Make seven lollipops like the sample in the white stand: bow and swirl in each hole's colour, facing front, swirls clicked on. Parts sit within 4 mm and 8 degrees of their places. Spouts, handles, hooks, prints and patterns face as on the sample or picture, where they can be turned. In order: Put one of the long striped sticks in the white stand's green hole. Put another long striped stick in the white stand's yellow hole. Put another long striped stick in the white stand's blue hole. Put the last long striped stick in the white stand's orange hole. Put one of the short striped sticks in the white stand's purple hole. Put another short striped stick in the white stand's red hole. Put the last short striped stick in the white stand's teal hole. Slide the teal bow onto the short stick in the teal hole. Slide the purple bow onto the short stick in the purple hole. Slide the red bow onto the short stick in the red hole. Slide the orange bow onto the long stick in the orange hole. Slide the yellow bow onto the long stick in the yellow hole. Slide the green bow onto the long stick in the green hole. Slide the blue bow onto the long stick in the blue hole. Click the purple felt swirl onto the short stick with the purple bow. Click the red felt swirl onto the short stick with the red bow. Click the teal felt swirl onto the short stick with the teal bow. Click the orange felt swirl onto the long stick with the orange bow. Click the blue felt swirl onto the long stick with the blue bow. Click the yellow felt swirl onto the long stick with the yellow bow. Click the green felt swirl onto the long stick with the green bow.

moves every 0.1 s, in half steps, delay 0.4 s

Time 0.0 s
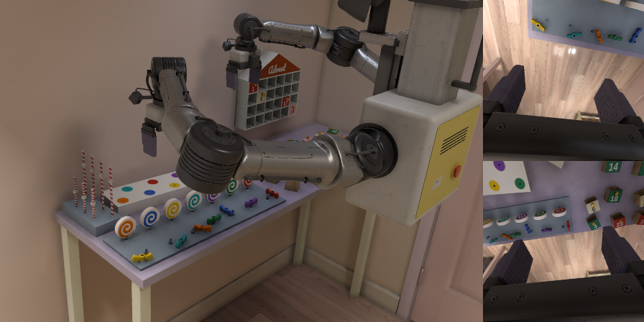C524 R510605636500600500568500573094e589571650 L465616524500600500568500573094e493587449

hold
R506500502
R513500504
R529500506
R547500509
R558500514
R560500515
R551500512
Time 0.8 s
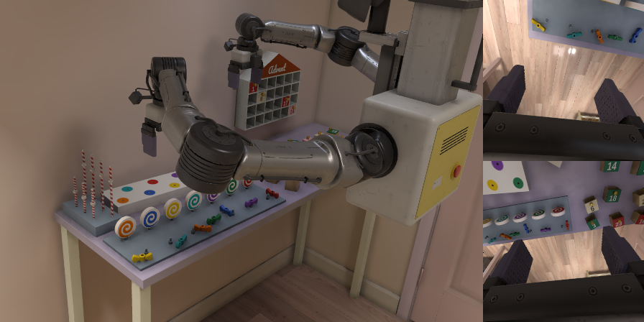C524 R513605636500600500568500573094e592571652 L465616524500600500568500573094e493587449

R533498507
R516498502
R506500500
hold
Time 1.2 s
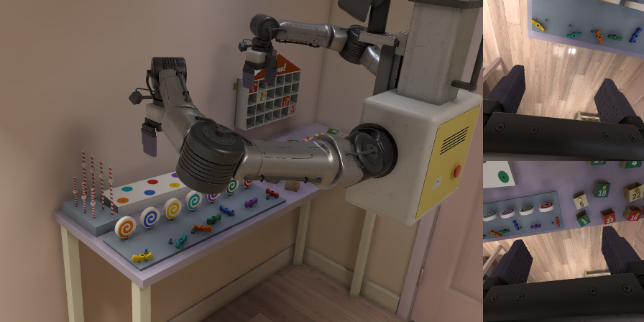C524 R525605639500600500568500573094e603570660 L465616524500600500568500573094e493587449

hold
hold
B501500495
B502500481
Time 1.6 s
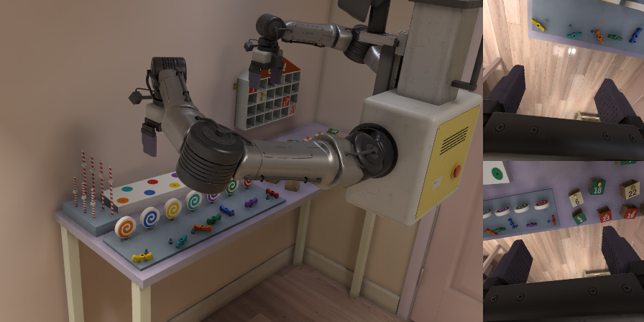C524 R527605640500600500568500573094e605570662 L465616524500600500568500573094e493587449

B504500463
B506500448
B507501439
B507501436
R498500499 B507501441
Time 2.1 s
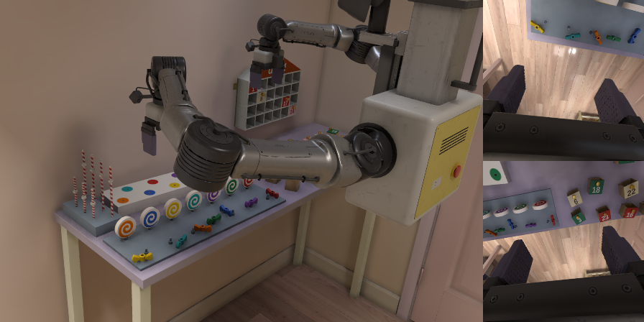C524 R531605643500600500571500571094e612570663 L464616530500600500571500571094e488587457

B506501452
B504500467
B501500485
hold
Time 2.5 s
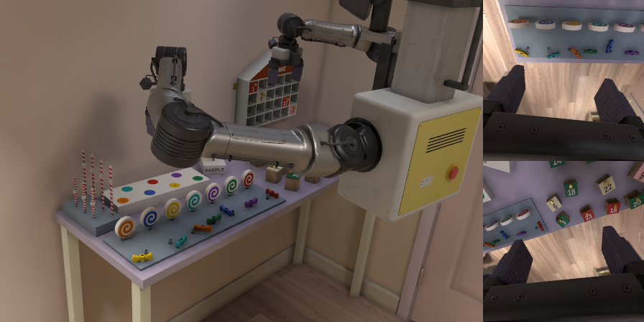C524 R549605659500600500582500557094e632570663 L463616560500600500582500557094e473586484

hold
hold
hold
hold
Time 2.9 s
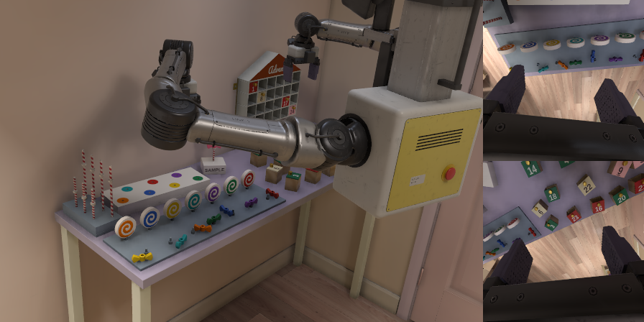C524 R559605666500600500587500550094e639570663 L465616574500600500587500550094e469586494

hold
L491496495500498500460
L478496488500496500460
L455508475499490502460
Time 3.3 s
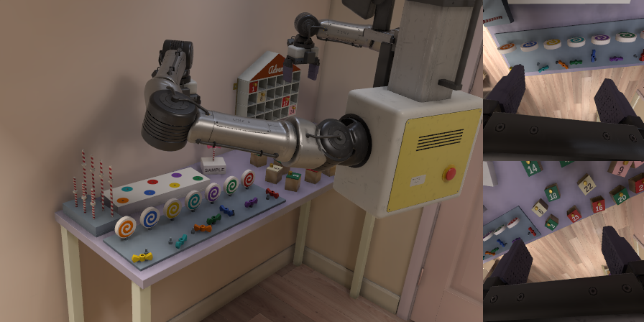C524 R558605665500600500587500550094e639570663 L465616573500600500587500550094e470587493

L435522465501486502500
L422534458501484502460
L417542454499482502460
L415548454499482504460
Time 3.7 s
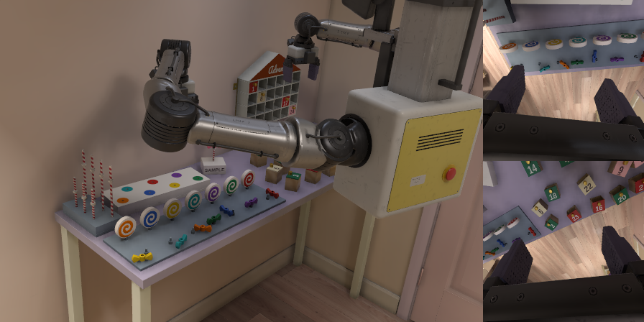C524 R558605665500600500587500550094e639570663 L461616571500600500585500552094e470589491

L415548456501482504466
L417550456501482504500
L424550458501484502500
L442548469499488502500
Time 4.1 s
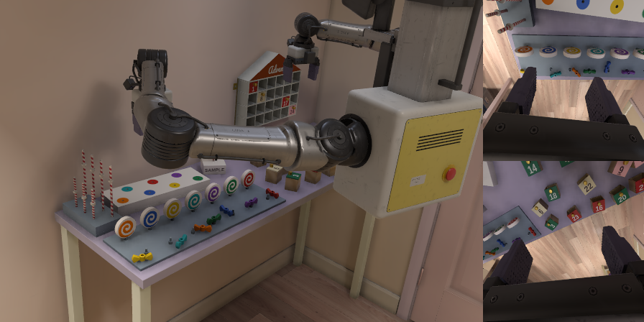C524 R558605665500600500587500550094e639570663 L445624562499600500578501562058e471597485

L464540482499492502500
L484524491
L495512496
hold
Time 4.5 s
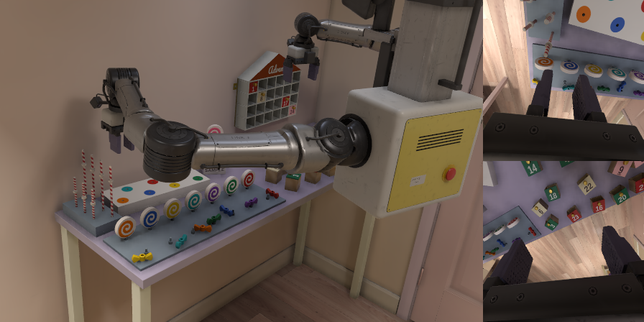C524 R558605665500600500587500550094e639570663 L428634552497600501570502572028e471601483

hold
hold
L499510502
L500524500
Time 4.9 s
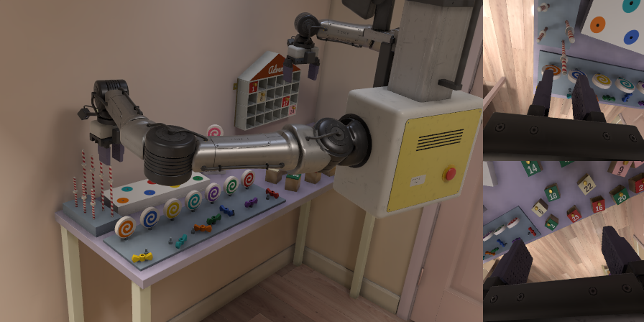C524 R558605665500600500587500550094e639570663 L424639550496600500568502573028e472601482

L502544499
L502556499
L501548498
L498530499501500502500
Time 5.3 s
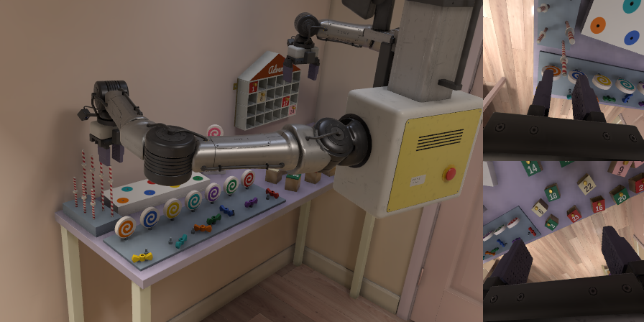C524 R558605665500600500587500550094e639570663 L424641550496600500568502573028e472602482

L498514499
hold
L502500501
L502500501501500498478
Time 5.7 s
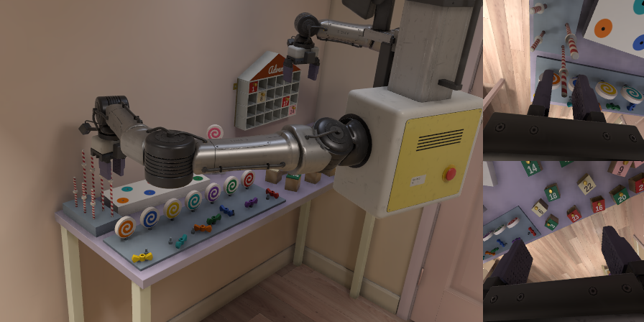C524 R558605665500600500587500550094e639570663 L425651550496600500568503573028e472604482

hold
L500498500500500500500
hold
hold
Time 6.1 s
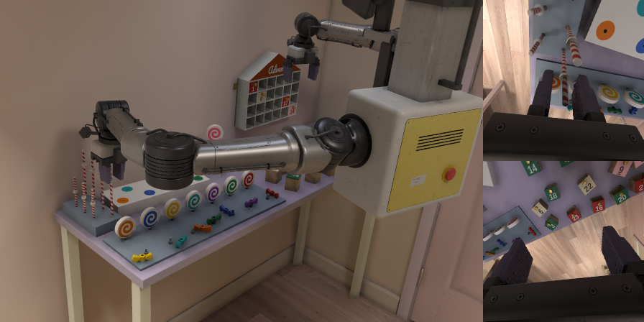C524 R558605665500600500587500550094e639570663 L425652550495600501568503573028e472604481

hold
L500500500500500500497
L499494502
L499486502
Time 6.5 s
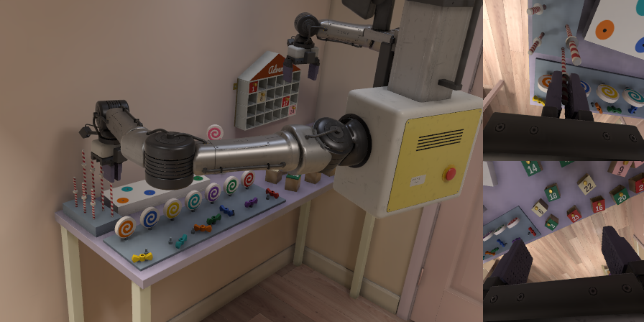C524 R558605665500600500587500550094e639570663 L425652550496600501568502573006e472604481

L499472502500500500506
L499462502
L499456502
L501454504500498500500
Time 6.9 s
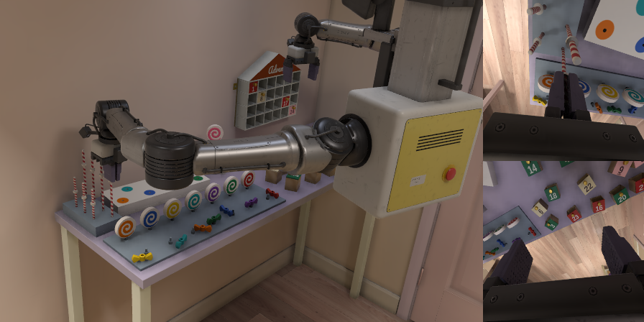C524 R558605665500600500587500550094e639570663 L425651550496600501568502573005e472603482

L512456516500490500500
L528460533500478500500
L546470552500470500500
L557478565500466500500
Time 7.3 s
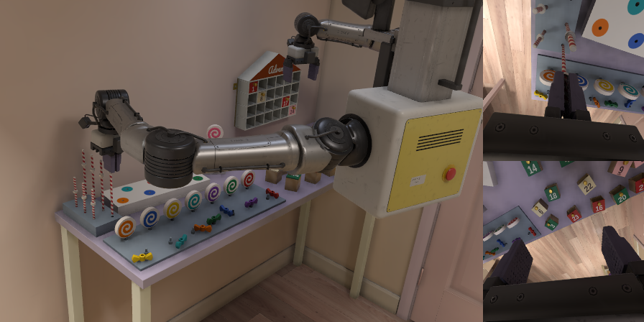C524 R558605665500600500587500550094e639570663 L425643550496600501568502573005e472602482

L561486571500464500500
L563488573502464501500
L565492574502464501500
L567494574502464501500
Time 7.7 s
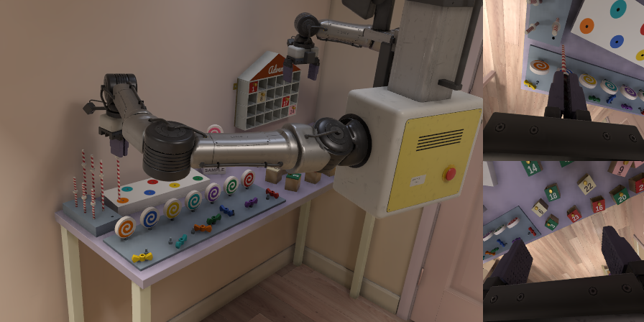C524 R558605665500600500587500550094e639570663 L432635559495600500554503584005e470598487

L566496576502464501500e493462562
L566498576502464501500
L565498574502464501500
L565502574502464501500
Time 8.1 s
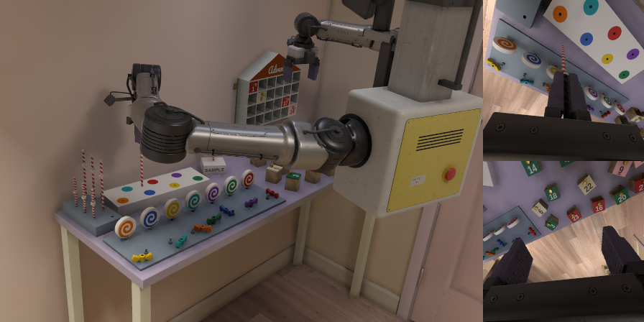C524 R558605665500600500587500550094e639570663 L445632575494600499529503596005e467592498

L564502576502464501500
L565506574502464501500e507472579
L563510571502464501500e511474580
L560514568502464501500e514480578
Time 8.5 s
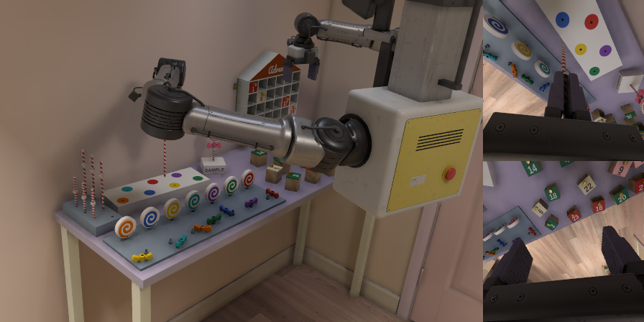C524 R558605665500600500587500550094e639570663 L459632592494600498503502600005e466585513

L550524558502468501500
L538534544502474501500
L519538522500484500500
L507532506
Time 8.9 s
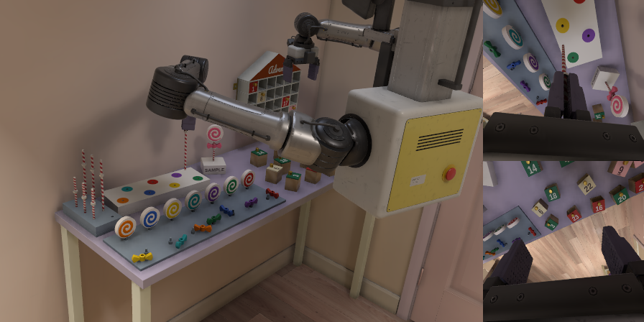C524 R558605665500600500587500550094e639570663 L473634608494600498476501597005e468580531

L500522500
L498514499
L498508499
L500504500
